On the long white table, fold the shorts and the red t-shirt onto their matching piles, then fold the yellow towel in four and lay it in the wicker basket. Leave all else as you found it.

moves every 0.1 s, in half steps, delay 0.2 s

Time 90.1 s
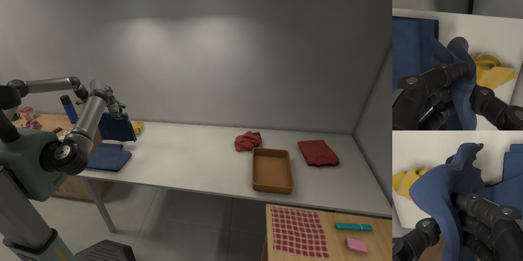C536 R351704591505597524480525405006t500481644i523500645m500505647r477501645e370623501 L305704601505597524521476595005t500514645i523503644m500491647r477500646e249615531

hold
hold
hold
hold
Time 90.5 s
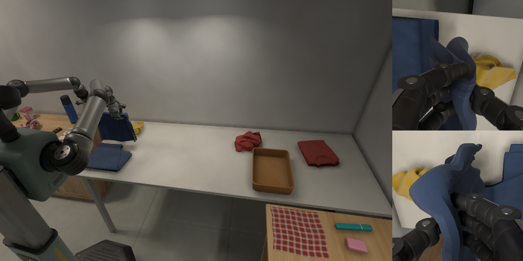C536 R351704591505597524480525405006t500481644i523500645m500505647r477501645e370623501 L305704601505597524521476595005t500514645i523503644m500491647r477500646e249615531

hold
hold
hold
hold
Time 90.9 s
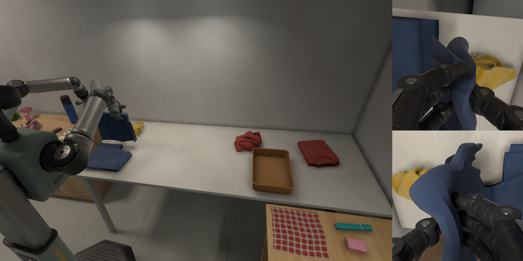C536 R351704591505597524480525405006t500481644i523500645m500505647r477501645e370623501 L305704601505597524521476595005t500514645i523503644m500491647r477500646e249615531

hold
hold
hold
hold
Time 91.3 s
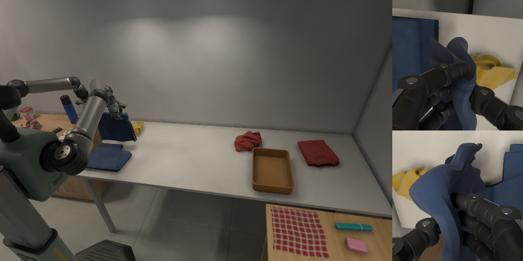C536 R351704591505597524480525405006t500481644i523500645m500505647r477501645e370623501 L305704601505597524521476595005t500514645i523503644m500491647r477500646e249615531

hold
hold
hold
hold
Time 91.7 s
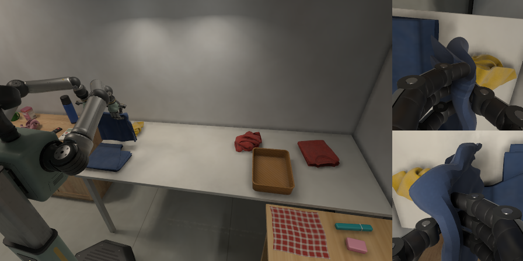C536 R351704591505597524480525405006t500481644i523500645m500505647r477501645e370623501 L305704601505597524521476595005t500514645i523503644m500491647r477500646e249615531

hold
hold
hold
hold
R505498493
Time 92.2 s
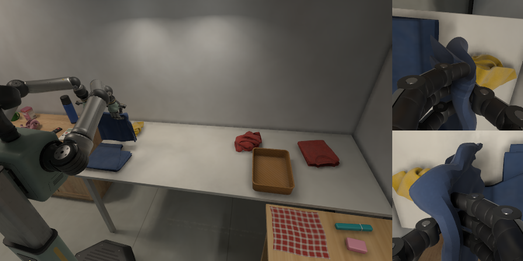C536 R351704591505597524480525405006t500481644i523500645m500505647r477501645e370623501 L305704601505597524521476595005t500514645i523503644m500491647r477500646e249615531

R505506488 L496504490
R504512480 L494512484501498499500
R502520472 L492520475
R502526466501502499500 L491526468503498500500
R501528462503502497500 L488526465504498499500
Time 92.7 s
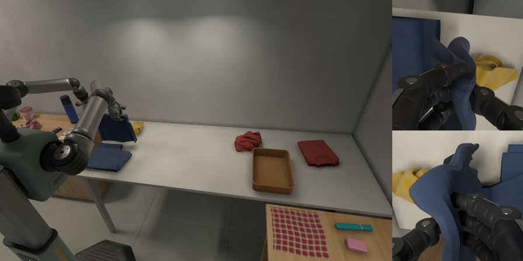C536 R351707588505597524480525405006t500481644i523500645m500505647r477501645e374623501 L304707598506597524520475595005t500514645i523503644m500491647r477500646e246616531

R500526460504500499500t500521491 L488524462504498499500
R497522457504500499500 L487524461506498500500
R498522456504502499500 L488522460507498499500
R498520456507502499500i500492496r500491496 L490522458506498498500
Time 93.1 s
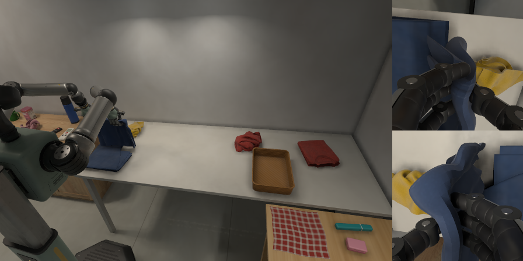C536 R349713581506596527480528406006t500481644i523500645m500505647r477501645e382623500 L302713591506596528520472594006t500514645i523503644m500491647r477500646e239618531

R500522455507500499500m500486494 L490520458506498498500
R500522457506500498500 L488522460507498499500
R498524459506500498500 L488524460507498499500
R498524459507500499500e519504494 L488524460507498499500e489506499
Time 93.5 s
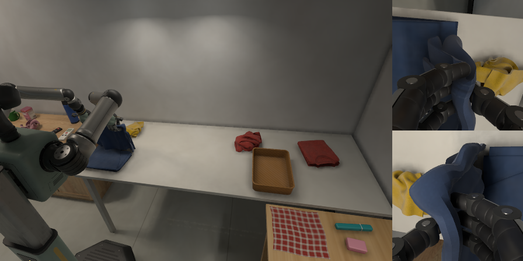C536 R348718573507595532481533407006t500481644i523500645m500505647r477501645e389624498 L301718583507594532520467592005t500514645i523503644m500491647r477500647e233619531

R498526456507502499500 L488524460507498499500
R500526457509502498500 L488524460507498499500
R498526459509500498500 L490526461509498498500
R498526459509500498500 L490528461510498499500
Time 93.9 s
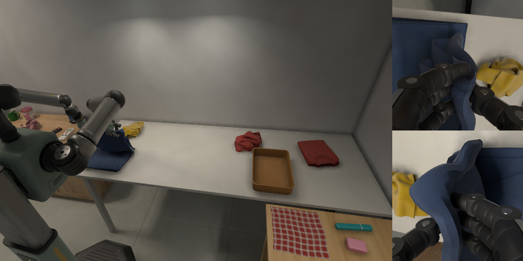C536 R346724565508592537481538410006t500481644i523500645m500505647r477501645e392624497 L299724575508593537519462591005t500514645i523503644m500491647r477500647e230621531

R498528459509500498500 L490528461510498499500
R500528460507500499500 L488526462509498498500e488526505
R500528460507500499500 L488526462507498499500e484538506
R498528459509502498500 L488528462509498498500
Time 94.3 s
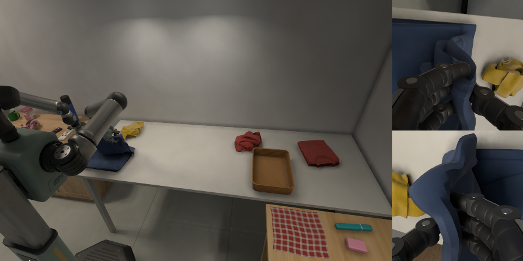C536 R345730558509590543481544412006t500481644i523500645m500505647r477501645e394627497 L298730567510590543518456588005t500514645i523504644m500491647r477500647e228625531

R498530462510502496500 L489530464510498499500
R499530463510500496500 L488530465510498499500
R501530462510500496500 L489530464511498498500
R501530462511500498500 L489532464511498498500e501540507
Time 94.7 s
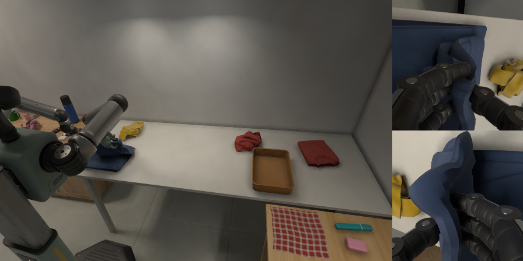C536 R343736550510586549482550415006t500481644i523500645m500505647r477501645e394631498 L296736560511586549518450585005t500514645i523504644m500491647r477500647e227631533

R499532463511500498500 L489532467511500498500e497552508
R497534463510500496500 L489532467511498498500e501546504
R498532464512500495500 L488532465511498498500e509542508
R499534463513500497500 L489532467511498498500e505550503
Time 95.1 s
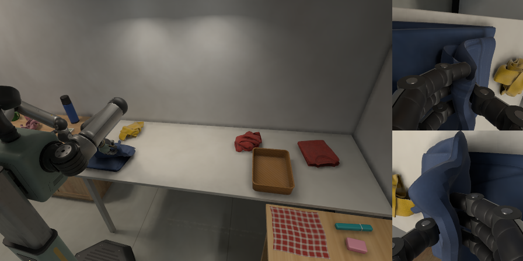C536 R342743544512582556483557420005t500481644i523500644m500505647r477501645e390636500 L295743554512582556516442580005t500514645i523504644m500491647r477500647e228640534

R501534465511500498500r500491495 L491532468511498498500e499562501
R501536465511500498500t500522490 L489534467511498498500
R502534466510500496500e468536512 L489534467511500498500
R501532467510500496500 L490534471511500498500
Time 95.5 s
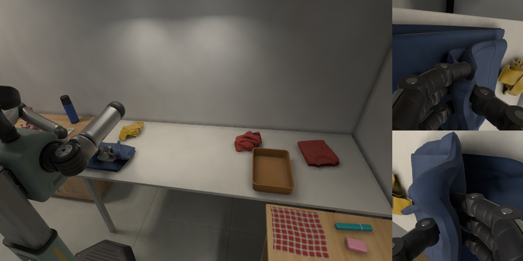C536 R340750537513576563484564425005t500481644i523500644m500504647r477501645e384644503 L293750547514577563515436575005t500514645i523504644m500491647r477499647e229651535

R500530470510502496500 L490530474511498498500
R502524475509502498500 L493524477509498498500
R504518480506500498500 L494518481507498499500e513528499
Le507514499
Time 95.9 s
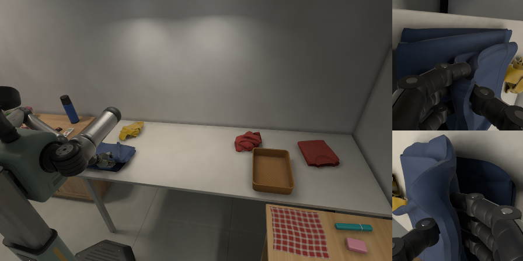C536 R339757532515572568485570430005t500481644i523500644m500504647r477501645e377652504 L292757542515572568515430570005t500514645i523504644m500491647r477500647e232661535

R506502492
hold
hold
R506502492t500521490m500487494r500491496 L496502496i500506497r500512494
R506504489t500515493i500500499m500495496r500499498 L495502491t500486493i500498500m500507496r500503497
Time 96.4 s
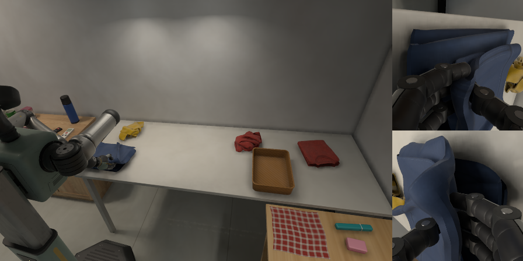C536 R339758532515571569485571431005t500481644i523500644m500504647r477501645e375654504 L292758541515570569515429569005t500514645i523504644m500491647r477500647e233663534

Rt500502499i500515502m500510500r500513501 L496500493t500501498i500483503m500494499r500488500
Rt500493500i500521502m500520500r500520501 Lt500512500i500476502m500486499r500478500
R505498493t500490501i500518501m500519500 Lt500515501i500479502m500485500
Rt500490501i500515500m500514500r500516500 Lt500514501i500482501m500488500r500483500
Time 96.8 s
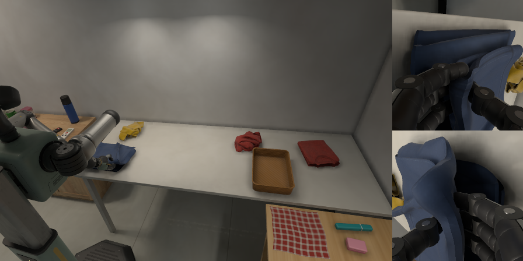C536 R339759531515571569485571431010t500482644i523508646m500510646r477509646e375655504 L291759541515570569515429569010t500514644i523495645m500487647r477492647e233664534

Rt500495501i500508500m500506500r500508500 Lt500507501i500491501m500495500r500492500
Rm500501500 Lt500502500i500496500
R498498491499500501500 L502496490497500500500
R497496484497500503500 L501496483
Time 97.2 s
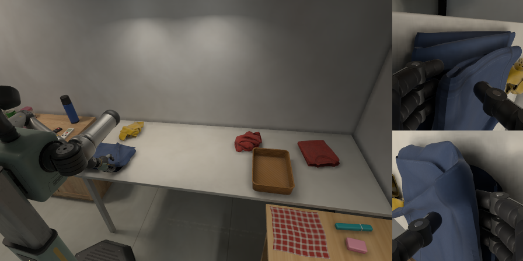C536 R340759531515571569485571431035t500473645i523525646m500526647r477525646e375655504 L291759541515570569514429569036t500528645i523475647m500474647r477474647e233664534

R496496474496500501500 L496498471496500501500r500501500e465556478
R494498466493500501500 L495500461493500501500e443590457
R493498468493500501500 L502498463492500499500e437602441
R497498476493500501500 L499496474493500501500e431598428
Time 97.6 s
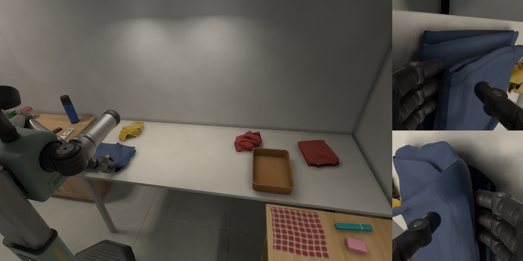C536 R339759527514573567485568429035t500472645i523525646m500526646r477526646e375655504 L291759537514573567515432571036t500527645i523475647m500474647r477474647e225675529

R498498480493500501500 L498496480496500501500e433594418
R497498481494500502500e496490501 L501494480496500501500e446590409
R497496481494500502500e491484502 L500492482496500501500e457586400
R498496483493500501500e494482502 L503490482496502501500e470586393
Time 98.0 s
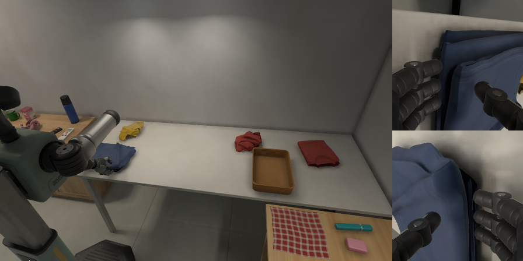C536 R338759522513577563484564425035t500472645i523525646m500525646r477526646e375654504 L290759532514577562515436575036t500527645i523475647m500474647r477475647e211697511

R500494484493500501500e497480503 L500490484496500501500e484584386
R498494483493500501500e503484500 L500490484496500501500e499576381
R500494484493500501500e507490499 L500488484496500501500e510566384
R500494484491500502500e514488498 L501486486496500501500e531568372
